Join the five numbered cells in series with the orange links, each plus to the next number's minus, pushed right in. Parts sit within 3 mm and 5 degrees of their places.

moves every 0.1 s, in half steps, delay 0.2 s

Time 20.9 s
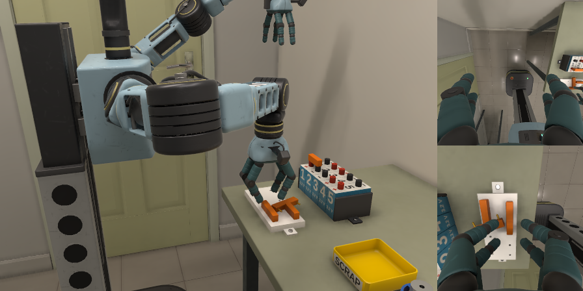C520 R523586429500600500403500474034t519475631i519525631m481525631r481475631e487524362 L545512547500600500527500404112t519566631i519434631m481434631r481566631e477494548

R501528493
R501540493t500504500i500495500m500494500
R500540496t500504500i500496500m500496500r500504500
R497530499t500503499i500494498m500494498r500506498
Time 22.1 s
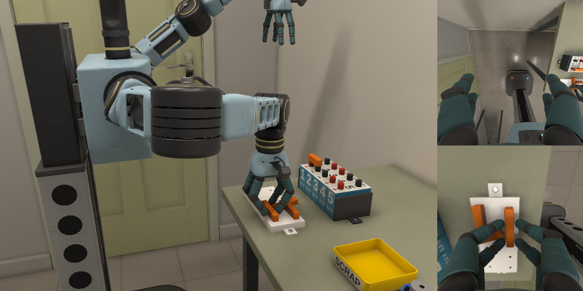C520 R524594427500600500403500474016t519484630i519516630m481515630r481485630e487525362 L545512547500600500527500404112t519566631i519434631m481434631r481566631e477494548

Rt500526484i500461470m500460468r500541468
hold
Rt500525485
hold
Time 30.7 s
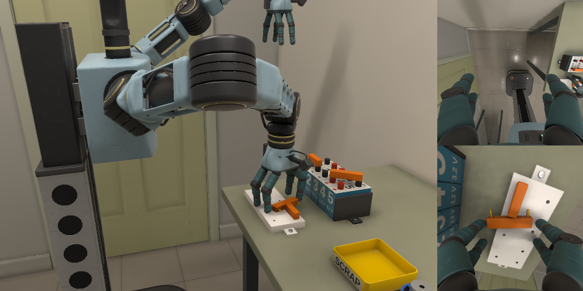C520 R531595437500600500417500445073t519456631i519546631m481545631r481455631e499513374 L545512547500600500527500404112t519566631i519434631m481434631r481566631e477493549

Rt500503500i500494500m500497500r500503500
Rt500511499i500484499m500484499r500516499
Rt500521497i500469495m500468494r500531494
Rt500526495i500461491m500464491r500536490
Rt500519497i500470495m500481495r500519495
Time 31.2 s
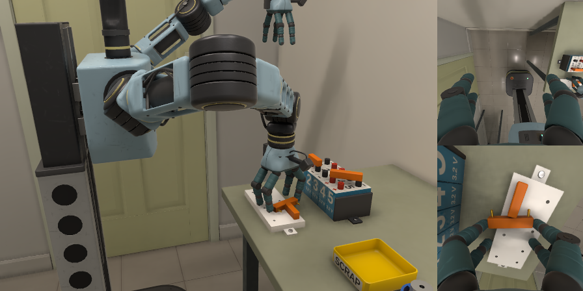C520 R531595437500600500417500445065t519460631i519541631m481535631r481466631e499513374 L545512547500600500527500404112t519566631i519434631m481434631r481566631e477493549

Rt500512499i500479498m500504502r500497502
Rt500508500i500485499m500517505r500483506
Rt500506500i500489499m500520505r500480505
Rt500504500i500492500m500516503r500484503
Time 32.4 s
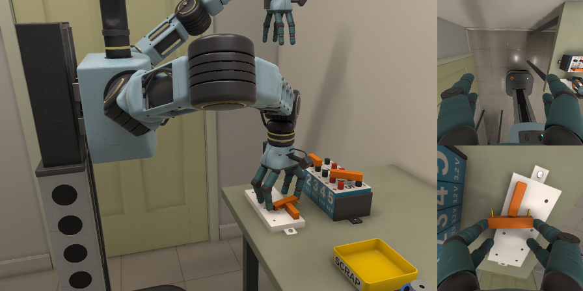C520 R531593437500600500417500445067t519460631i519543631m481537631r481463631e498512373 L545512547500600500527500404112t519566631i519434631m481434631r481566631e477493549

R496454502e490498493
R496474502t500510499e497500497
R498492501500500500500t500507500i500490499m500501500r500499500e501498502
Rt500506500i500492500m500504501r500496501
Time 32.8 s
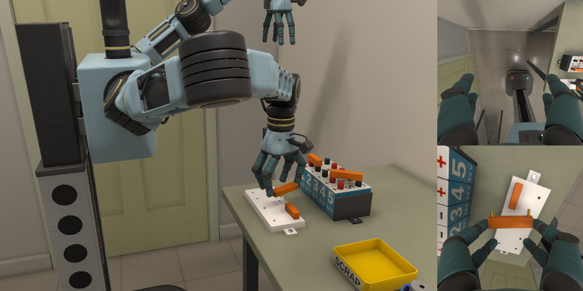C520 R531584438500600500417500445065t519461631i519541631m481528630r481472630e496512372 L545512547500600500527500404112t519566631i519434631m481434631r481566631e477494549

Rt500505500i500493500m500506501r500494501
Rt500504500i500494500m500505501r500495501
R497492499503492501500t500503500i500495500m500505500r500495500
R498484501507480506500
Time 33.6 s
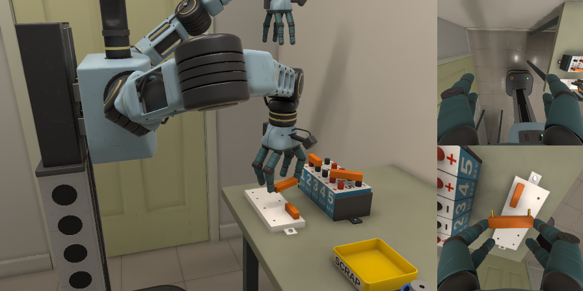C520 R531581438495600505425500433066t519460631i519543631m481535631r481465631e495513370 L545512547500600500527500404112t519566631i519434631m481434631r481566631e477493549

R543458507521408541500t500504500i500494500m500499500r500501500
R553470509517408543500t500505500i500492500m500497500r500503500
R557490509511408543500
R553510511505408544500
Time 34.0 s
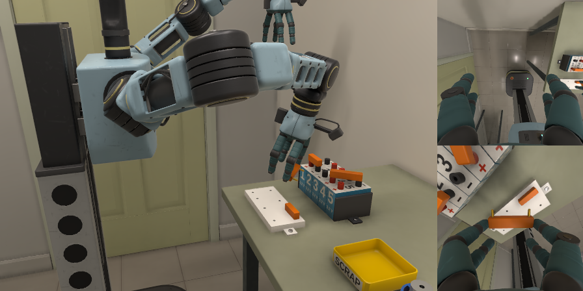C520 R536573438469595509468498405066t519460631i519543631m481536631r481465631e503509380 L545512547500600500527500404112t519566631i519434631m481434631r481566631e477493549

R540528510501422537500t500504500i500493500m500500499r500500501
R521542508498448525500t500503500i500494500m500501500r500499500
R508540503499472512500i500495500m500502500r500498500
R499526498m500502500
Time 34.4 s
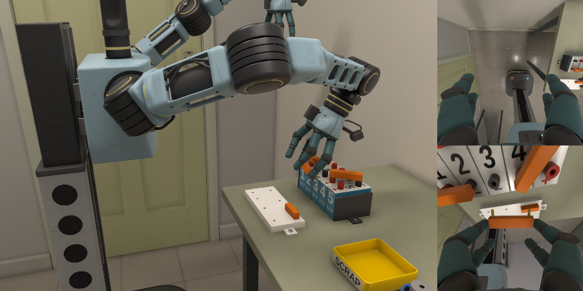C520 R545574439446584490518500402066t519461631i519543631m481533631r481467631e516512399 L545512548500600500527500404112t519566631i519434631m481434631r481566631e477493549

Rt500503500m500502500r500498500
hold
hold
R498498501499500498500i500494500m500499500r500501500
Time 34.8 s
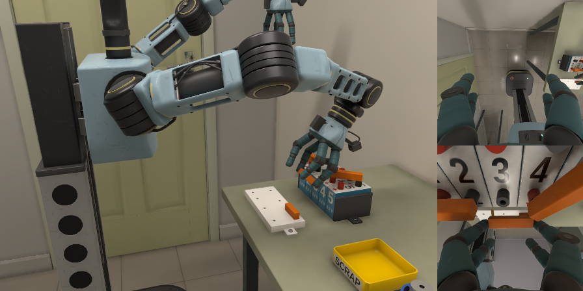C520 R545579439444582485526500403066t519460631i519543631m481535631r481465631e517514401 L545512547500600500527500404112t519566631i519434631m481434631r481566631e477493549

R501498502t500505500i500492500m500498500r500503500
R505498502m500497500
R512500503499500498500m500498500
R512498503501500493500t500504500i500493500m500499500r500500499
R511496504503500488500t500503500i500494500m500501500r500499500
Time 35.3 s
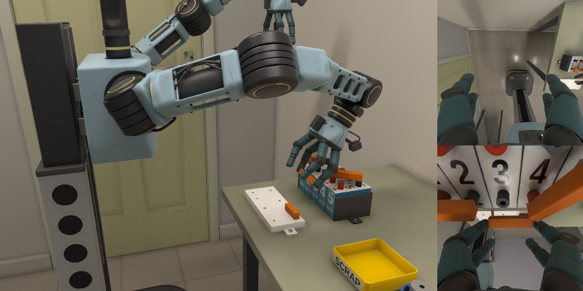C520 R546579439445582485526500403066t519461631i519542631m481534631r481467631e518514402 L545512547500600500527500404112t519566631i519434631m481434631r481566631e477493549

R505494502505500482500i500495500m500502500r500498500
R503494501505500478500
R503494501506500475500t500503500m500502500r500498500
R503496503507500472500
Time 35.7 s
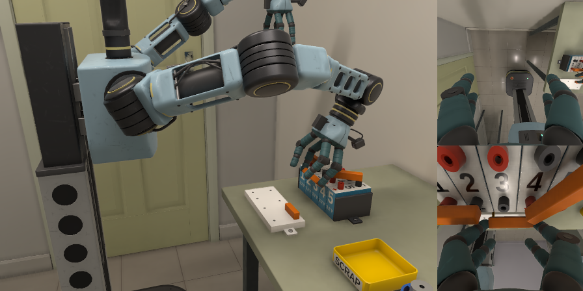C520 R548579440451586487526500403066t518460631i519543631m481534631r481466631e516512400 L545512548500600500527500404112t519566631i519434631m481434631r481566631e477493549

R503496503508500470500
R503498503509502467500t500504500i500493500m500499500r500501500
R503500501509500467500t500505500i500491500m500497500r500503500
R503502501508500465500t500506500i500490500m500496500r500504500
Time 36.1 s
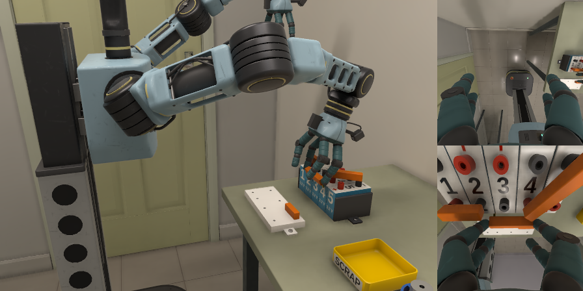C520 R549578440465593490526500403066t518460631i519543631m481535631r481465631e513509394 L545512548500600500527500404112t519566631i519434631m481434631r481566631e477493549

R501502502508500465500i500491500m500497500
R501502502510500465500t500505500i500493500m500499500r500501500
R498502501509500467500t500504500i500494500m500502500r500498500
R498502501509500472500i500495500
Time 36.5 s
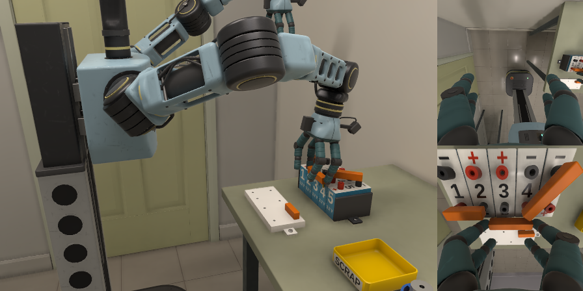C520 R551579440485599495526499403065t518461631i519542631m481532631r481468631e508508387 L545512547500600500527500404112t519566631i519434631m481434631r481566631e477493549

R498502501506500480500t500503500m500503500r500497500
R496500502
R493500499
R488496499t500504500i500493500m500499500r500501500
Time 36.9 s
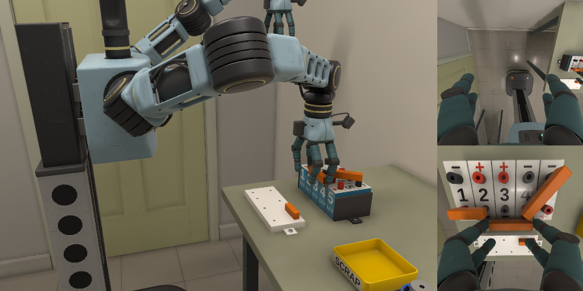C520 R551580440500600500526500403066t518460631i519542631m481534631r481466631e504508382 L545512547500600500527500404112t519566631i519434631m481434631r481566631e477493549

R488478499t500506500i500490500m500497500r500503500
R491460500i500489499m500495499r500505499
R496460500i500490500m500496500r500504500
Rt501505499i499492499m500499500r500501500
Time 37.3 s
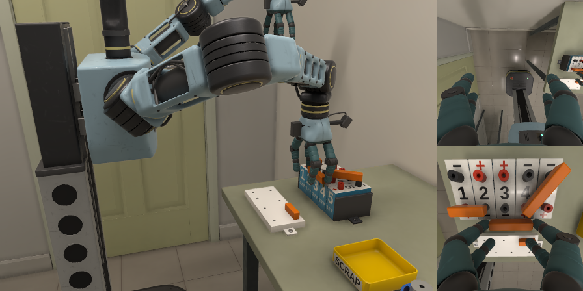C520 R550578440501600500526500403065t518461631i519542631m481534631r481466631e503507380 L545512547500600500527500404112t519566631i519434631m481434631r481566631e477493549

Ri499494499m500502500r500498500
Rt500504499m500503500r500497500
Rt500503500i499495500m500504500r500496500
hold
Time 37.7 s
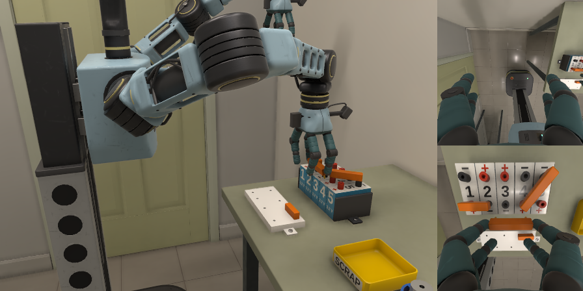C520 R550574440501600500526500403066t519461631i519543631m481532631r481468631e502506380 L545512547500600500527500404112t519566631i519434631m481434631r481566631e477493549

R496494502499504503500t500508500i500485500m500494500r500506500
R496488502499510503500t500518498i500471496m500478496r500522496
R499478503498520505500t500529493i500456488m500464488r500536488
R502468504498532510500t500531492i500454485m500467486r500533486
R506462508499540512500t500525495i500462491m500487495r500513495e513488523
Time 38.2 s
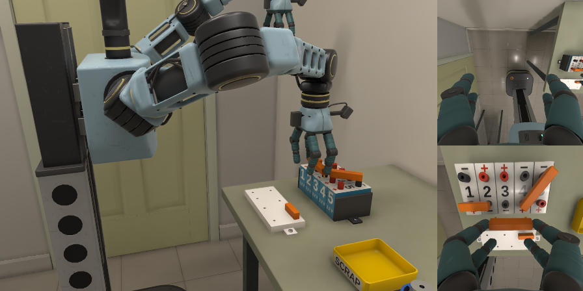C520 R549573440500600500522500403064t519461631i519541631m481523630r481477630e502506381 L545512547500600500527500404112t519566631i519434631m481434631r481566631e477493549

R510460513500544513500t500517497i500472495m500509504r500491504e515488528
R515466519500544513500t500512499i500479497m500515506r500485506e520490535
R521476526500544513500t500509500i500483499m500518506r500482506
R525486530500546513500t500507500i500487499m500516504r500484504
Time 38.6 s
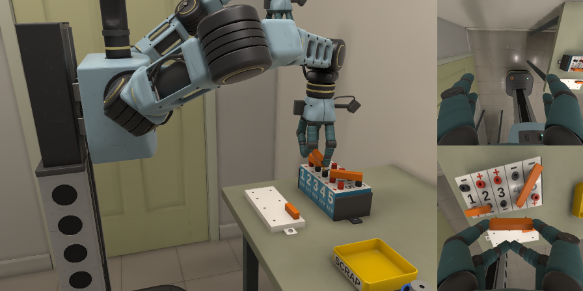C520 R551567441493600500500500400063t519462631i519542631m481509625r481491625e504503385 L545512547500600500527500404112t519566631i519434631m481434631r481566631e477493549

R528494533501546513500t500506500i500490500m500513503r500487503
R528498533503546512500t500505500i500491500m500509501r500491501
R528500533505544511500t500508499i500487499m500502500r500498500
R527506530505544511500t500512499i500481498m500493499r500507499
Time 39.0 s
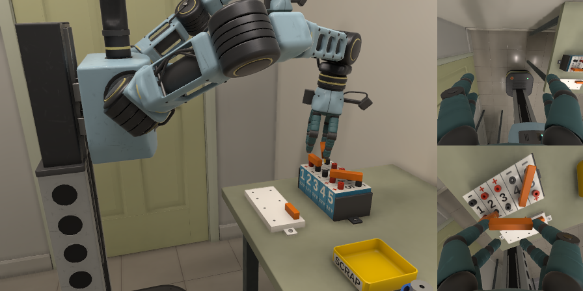C520 R555565446485599503473499404065t519461631i519542631m481527630r481473630e509502393 L545512548500600500527500404112t519566631i519434631m481434631r481566631e477493549

R525514526505544511500t500518497i500472495m500484496r500516496
R518522520505540511500t500519497i500469494m500483495r500517495
R510526513505532506500t500516498i500474496m500491498r500509498
R503520507503522503500t500512499i500480498m500504501r500496501
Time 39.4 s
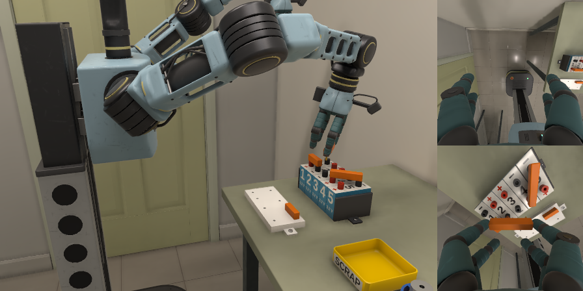C520 R560566451479597511449498414064t519462631i519542631m481520629r481480629e512504398 L545512548500600500527500404112t519566631i519434631m481434631r481566631e477493549

R499512503t500509499i500484498m500511503r500489503
Rt500507500i500488499m500514503r500486503
Rt500505500i500490500m500512502r500488502
Rt500504500i500492500m500509501r500491501
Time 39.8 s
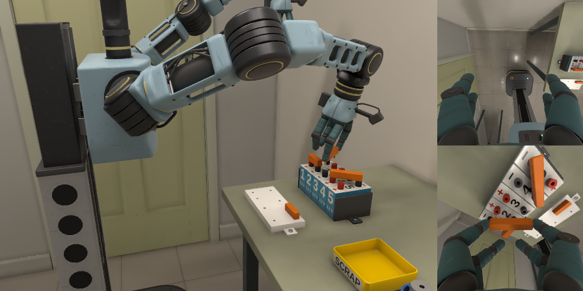C520 R561570453479597515439499421064t519461631i519542631m481521629r481479629e513505398 L545512547500600500527500404112t519566631i519434631m481434631r481566631e477493549

Rt500507499i500488499m500503500r500497500
R497500499t500512499i500481498m500493499r500507499
R499506498t500518497i500471495m500483496r500517496
R499512498500498500500t500521496i500467493m500479494r500521494
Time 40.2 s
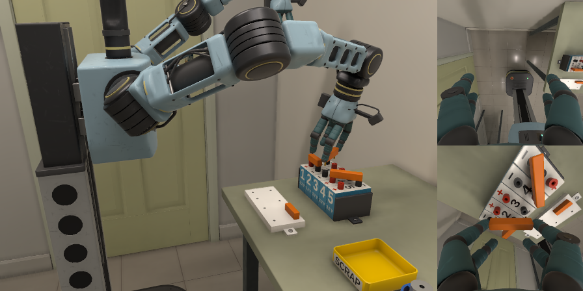C520 R561570453479597515439499421065t519461631i519542631m481530630r481470630e513505398 L545512548500600500527500404112t519566631i519434631m481434631r481566631e477493549

R499518498t500518498i500471495m500488497r500512497
R500518500t500513499i500478497m500502501r500498501
R498516501t500509500i500483499m500512504r500488504
R498514501t500507500i500487499m500515504r500485504
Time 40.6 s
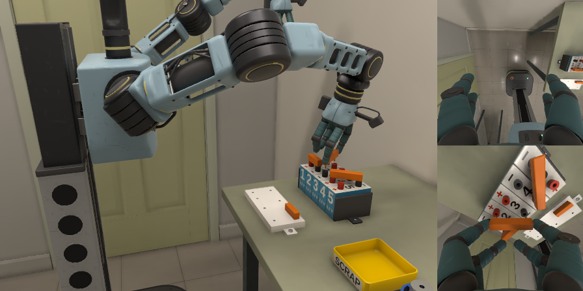C520 R562572452478597515439499421063t519462631i519542631m481512626r481488626e513506398 L545512548500600500527500404112t519566631i519434631m481434631r481566631e477493549

R496512502t500506500i500489500m500513503r500487503
R496512500t500505500i500491500m500510501r500490501
R498510501i500490500m500505501r500495501
Rt500509499i500485499m500498499r500502499
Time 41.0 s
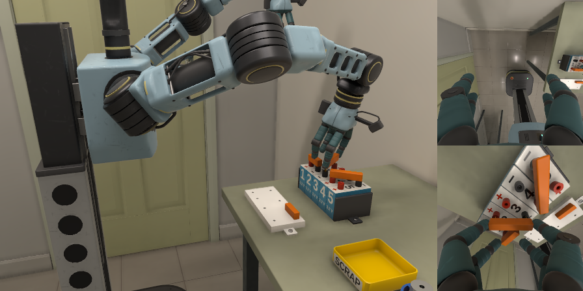C520 R562574452479597515439499421065t519461631i519542631m481527630r481473630e513507398 L545512547500600500527500404112t519566631i519434631m481434631r481566631e477493549

R498506501t500514498i500478497m500489497r500511497
Rt500519497i500470495m500482495r500518495
Rt500517498i500472496m500487497r500513497
Rt500513499i500477497m500497500r500503500
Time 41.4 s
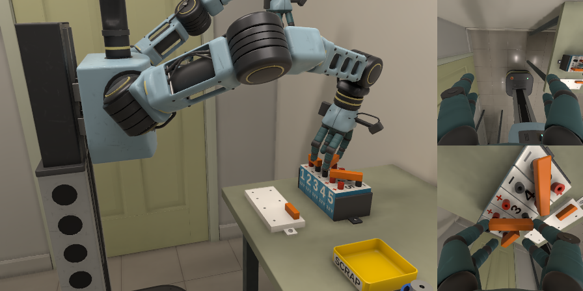C520 R562575452479597515439499421064t519462631i519542631m481524629r481476629e514507398 L545512547500600500527500404112t519566631i519434631m481434631r481566631e477493549

R496506500t499508500i500484499m500509503r500491503
R496512502t499506500i500488499m500513503r500487503
R496516502t500505500i500490499m500513502r500487502
R496518502t500504500i500492500m500510501r500490501
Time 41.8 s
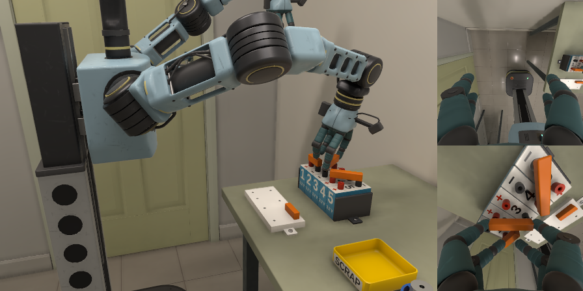C520 R562575452479597515439499421064t519461631i519542631m481520629r481480629e514507398 L545512548500600500527500404112t519566631i519434631m481434631r481566631e477493549

R496520502i500491500m500506501r500494501
R496522502t500508500i500485500m500498500r500502500
R496520500t500512499i500478498m500490498r500510498
R496516500t500517498i500471496m500482496r500518496
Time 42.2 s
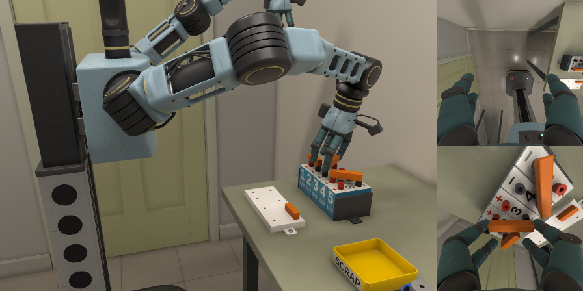C520 R562577452479597515439499421065t519461631i519543630m481531631r481469631e514507399 L544512548500600500527500404112t519566631i519434631m481434631r481566631e477493549

R496516500t500516498i500472496m500486496r500514496
Rt500514499i500478498m500496499r500504499
Rt500510500i500483500m500503501r500493502
Rt500508500i500487500m500507501r500488503
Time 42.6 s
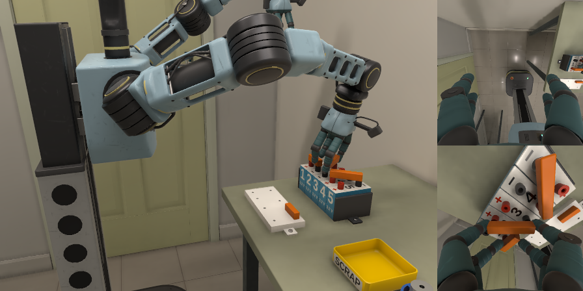C520 R562577452480597514439499421064t519462630i519541630m481521629r481484627e514507399 L544512548500600500527500404112t519566631i519434631m481434631r481566631e477493549

R498510501t500506500i500490501m500508502r500488503
R496502502t500505500i500491500m500509501r500490501
R496498502i500492501r500493501
R496498500t500507500i500487500m500501500r500499500
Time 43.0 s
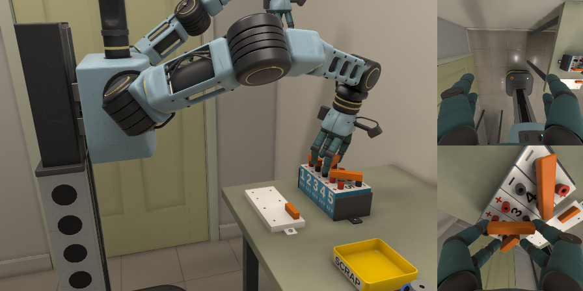C520 R562577452480597514439499421065t518461631i519542630m481527630r481473630e514507399 L544512548500600500527500404112t519566631i519434631m481434631r481566631e477493549

Rt500511499i500481499m500492499r500508499
Rt500516498i500473496m500484496r500516496
Rt500518498i500471496m500483496r500517496
Rt500516498i500475497m500491498r500509498
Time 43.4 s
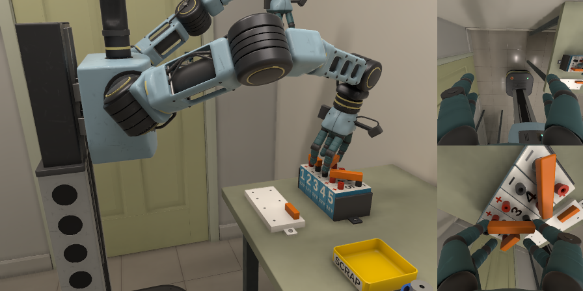C520 R562577452479597514439499421064t518461631i519542631m481527630r481473630e514507398 L545512548500600500527500404112t519566631i519434631m481434631r481566631e477493549

Rt500511499i500484499m500499500r500499500
Rt500504500i500495500m500501500r500495501
R498500501t500499500i500501500m500502500r500494501
Rt500497500i500503500m500504500r500493501
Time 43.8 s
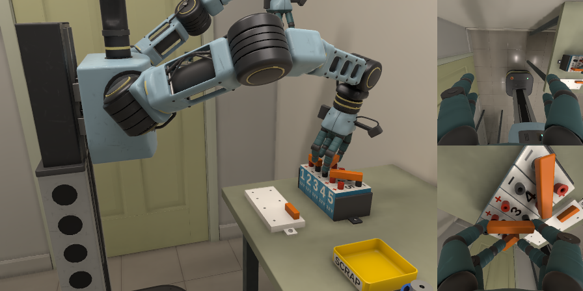C520 R562577452479597515439499420064t519461631i519541631m481520629r481484628e514507398 L545512547500600500527500404112t519566631i519434631m481434631r481566631e477493549

Rt500495500i500505500m500506500r500493501
Rt500488500i500512500m500525501r500477502
Rt500491500i500509500m500523502r500477502
R496498502t500498500i500502500
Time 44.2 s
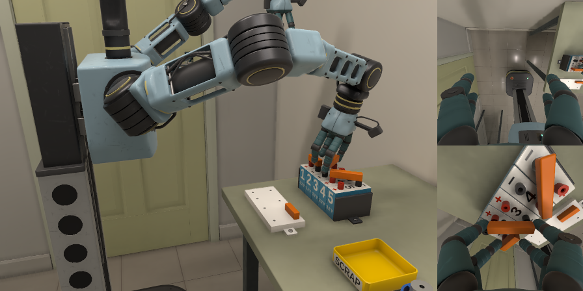C520 R562577452479597515439499421072t519457631i519545631m481525629r481476629e514507398 L545512548500600500527500404112t519566631i519434631m481434631r481566631e477493549

Ri500496500e504508500
Rr500495500
hold
hold
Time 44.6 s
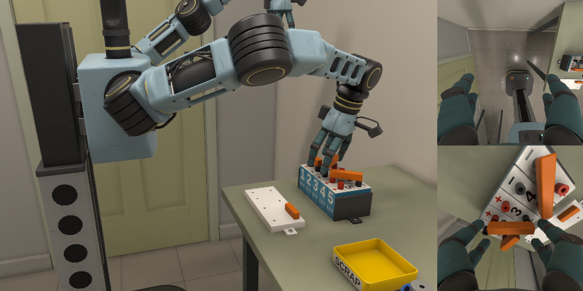C520 R562577453479597515439499421081t519452631i519550631m481546631r481455631e514508398 L545512548500600500527500404112t519566631i519434631m481434631r481566631e477493549

R498498501
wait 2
R497490499
R497484499
R497474499
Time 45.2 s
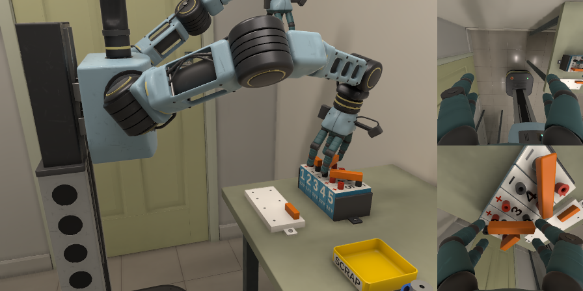C520 R562577453479597515439499421079t519453631i519548631m481546631r481453631e514508398 L545512548500600500527500404112t519566631i519434631m481434631r481566631e477493549

R496468502
R496466502
R496470502
hold
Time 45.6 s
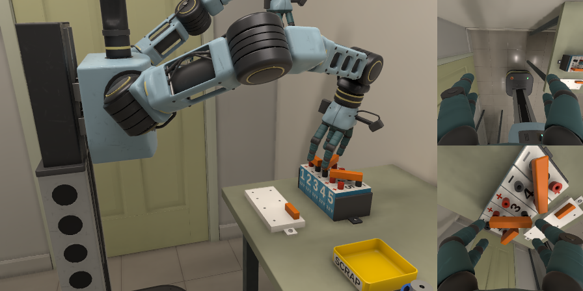C520 R562572452479597515439499421079t519453631i519548631m481546631r481453631e513506398 L545512547500600500527500404112t519566631i519434631m481434631r481566631e477493549

R498490501
hold
hold
hold
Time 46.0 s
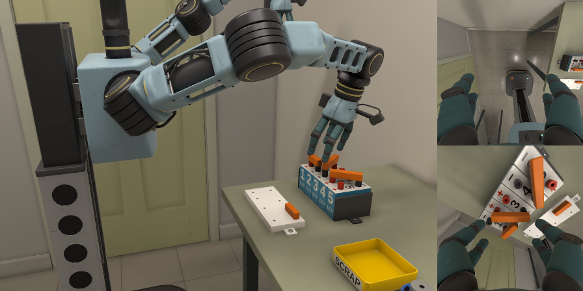C520 R562570452479597515439499421079t519453631i519548631m481546631r481453631e513505398 L545512548500600500527500404112t519566631i519434631m481434631r481566631e477493549

R498490501499512498500t500513500i500487500m500487500r500513500
R497482499498524496500
R497482497495548494500t500513500i500487500m500488500r500513500
R496488495492566493500t500512500i500488500m500488500r500512500
R497494493488582492500t500512500i500488500m500488500r500512500
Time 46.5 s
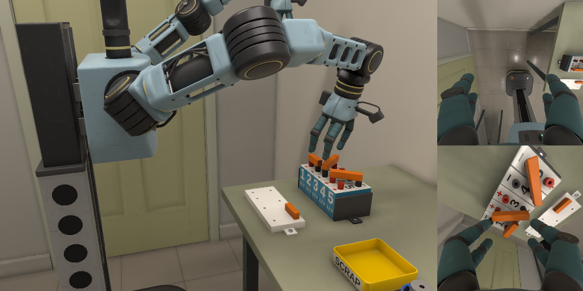C520 R562568452482597516430499429055t519465631i519537631m481536631r481464631e511504397 L545512548500600500527500404112t519566631i519434631m481434631r481566631e477493549

R498498492486590493500t500510500i500488500m500489500r500511500e479478488
R498498492484596494500t500508498i500487497m500487497r500513497e484488490
R500500491485596496500t500503500i500496500m500496500r500504500e492496493
R500498491484596499500t500509498i500487496m500486496r500514496e497498499
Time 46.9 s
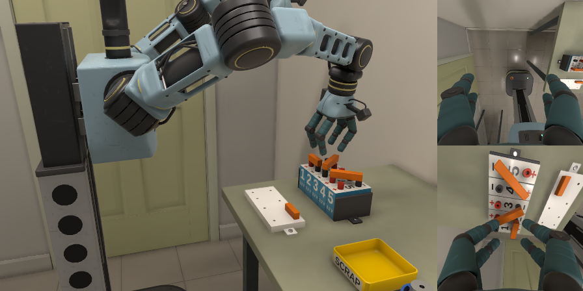C520 R562567451495599515404499472030t519477631i519524631m481523631r481477631e507500394 L545512548500600500527500404112t519566631i519434631m481434631r481566631e477493549

R501500493484596499500t500518494i500475490m500474489r500525489e504502505
R500502496483592501500t500498501i500502501m500503501r500497501
R499504498486586502500e514508516
R498504501489572505500
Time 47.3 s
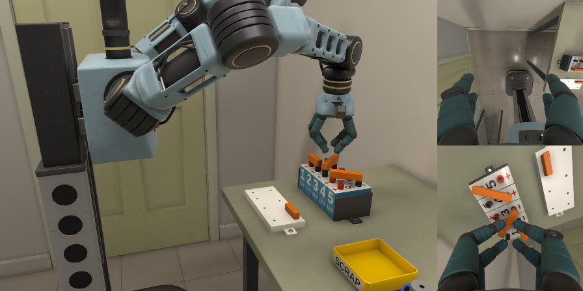C520 R563568449502600507404500528001t519490627i519507625m481507626r481493626e507499394 L545512547500600500527500404112t519566631i519434631m481434631r481566631e477494549

R498504501491558504500
R498502501495536503500
hold
R496500502500506500500
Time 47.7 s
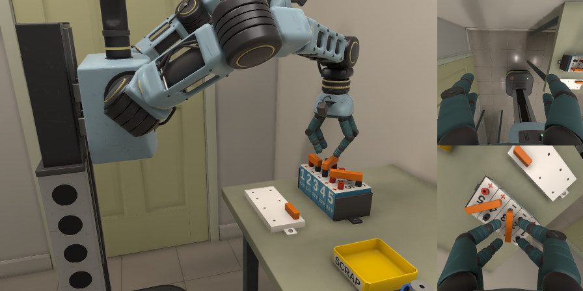C520 R563569449500600500420500560027t519478631i519521631m481521631r481479631e508499397 L545512547500600500527500404112t519566631i519434631m481434631r481566631e477494549

hold
hold
hold
R499510498t500505500i500496500m500496500r500504500
R499520498
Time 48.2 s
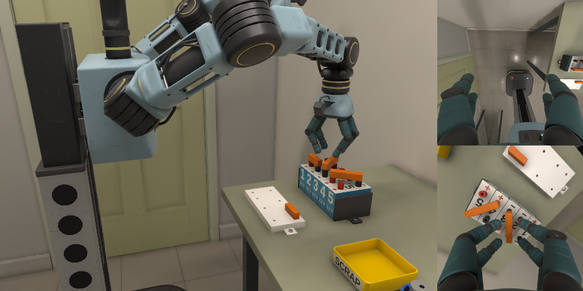C520 R563569449500600500422500563027t519478631i519522631m481522631r481478631e508499397 L545512547500600500527500404112t519566631i519434631m481434631r481566631e477494549

R499528498t500505500i500496500m500496500r500504500
R500528500t500503499i500497499m500496499r500503499
R498524501t500510496i500486495m500486495r500514495
R498520501t500503499i500496499m500496499r500504499
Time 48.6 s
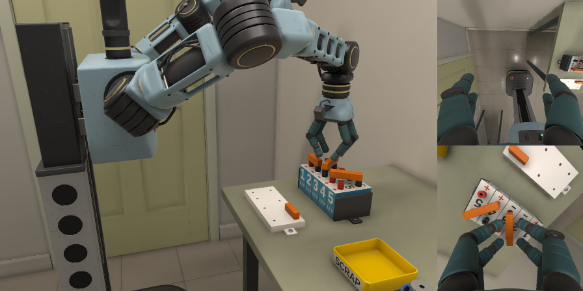C520 R563572449500600500422500563019t519483631i519518631m481518631r481482631e509500397 L545512548500600500527500404112t519566631i519434631m481434631r481566631e477494549

R497516499t500508497i500489496m500489496r500512496
R497514499m500491497r500509497
Rt500506498i500492497r500508497
Rt500504499i500493498m500493498r500506498
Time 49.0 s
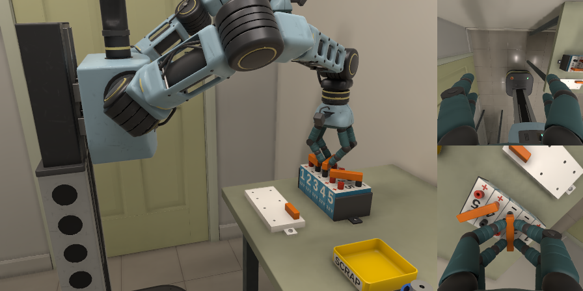C520 R563575449501600500422500562009t519488629i519513629m481513629r481488629e510501397 L544512548500600500527500404112t519566631i519434631m481434631r481566631e477493549

R499512498
Ri500494498r500505498
Rt500503499m500494498r500505499
Rr500504499
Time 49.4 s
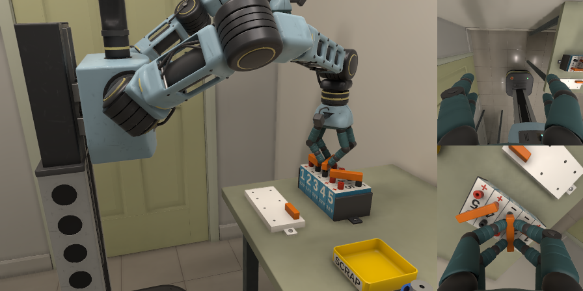C520 R563575449501600500422500562009t519488629i519513629m481513629r481488629e510501397 L544512548500600500527500404112t519566631i519434631m481434631r481566631e477494548

Rt500511496i500483493m500483492r500516493
Rt500521489i500469481m500469480r500530481
Rt500527483i500462471m500461470r500538471
Ri500462471m500462471r500537472
R500516500t500524485i500463473m500463473r500535474e509512500
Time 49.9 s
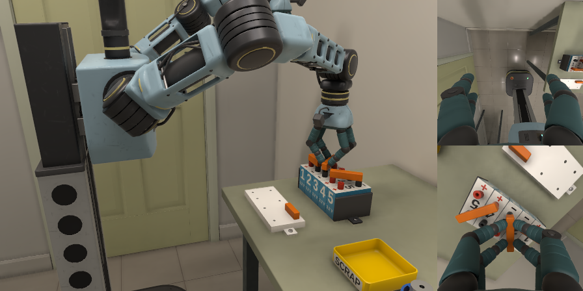C520 R563575449501600500422500562006t519489629i519512629m481512628r481489628e510501397 L544512548500600500527500404112t519566631i519434631m481434631r481566631e477494548

R501524497t500520490i500468479m500468479r500531480
R501530497t500517492i500473484m500473484r500527484
R501536497t500513494i500478488m500477488r500522488
R501540497t500510496i500483492m500482492r500517492
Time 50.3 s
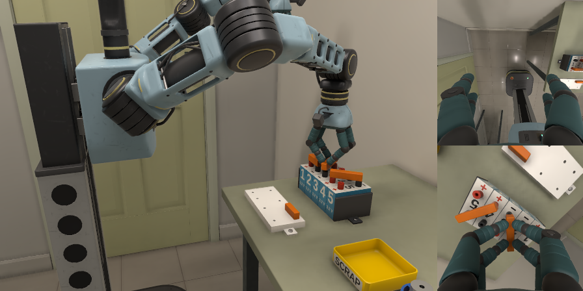C520 R563575449501600501422500562004t519490628i519511628m481511628r481490628e510502397 L544512548500600500527500404112t519566631i519434631m481434631r481566631e477493549

R503544497t500507498i500487495m500487495r500512495
R503546497t500508497i500486494m500486494r500513494
Rt500509497i500484494m500484494r500515494
R499532498t500511496i500484493m500484493r500517493
